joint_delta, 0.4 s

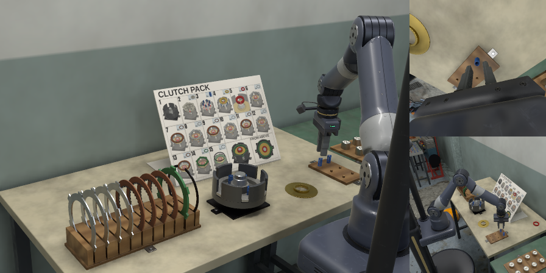R joints 31 46 77 0 57 -94, 496 -258 68, 0 0 -100, 89 -45 0, 26. Torso joints 494. Base. Camera -586 985 749, 76 -53 -38, -56 -83 5

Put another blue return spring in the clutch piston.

R498497505499494502500
